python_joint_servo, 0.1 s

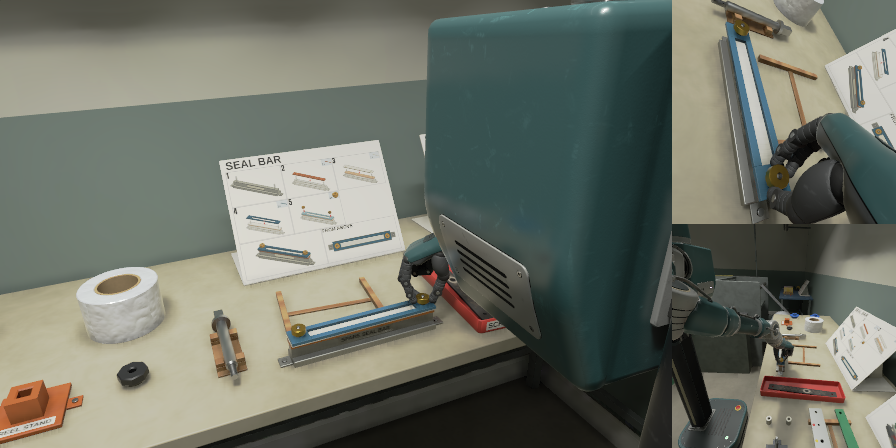R joints 76 53 -109 110 58 -28 18, 468 -82 65, -1 2 -100, 59 81 1, 17, tips 14 31 124, 24 63 126, 5 61 125, -10 40 60, -21 40 55. Torso joints 764. Camera -214 289 526, 89 -27 -37, -31 -95 -5
arm.servo_j([1.320, 0.917, -1.909, 1.919, 1.021, -0.494, 0.320])
arm.gripper.move(0.017)
arm.move_thumb(0.014, 0.031, 0.124)
arm.move_index(0.024, 0.063, 0.126)
arm.move_middle(0.005, 0.061, 0.125)
arm.move_ring(-0.010, 0.040, 0.060)
arm.move_little(-0.021, 0.040, 0.055)
torso.move(0.764)

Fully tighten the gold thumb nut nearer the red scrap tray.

arm.servo_j([1.313, 0.920, -1.903, 1.924, 1.002, -0.497, 0.334])
arm.gripper.move(0.002)
arm.move_thumb(0.018, 0.052, 0.116)
arm.move_index(0.022, 0.049, 0.121)
arm.move_middle(0.005, 0.052, 0.121)
arm.move_ring(-0.010, 0.040, 0.059)
arm.move_little(-0.021, 0.041, 0.053)
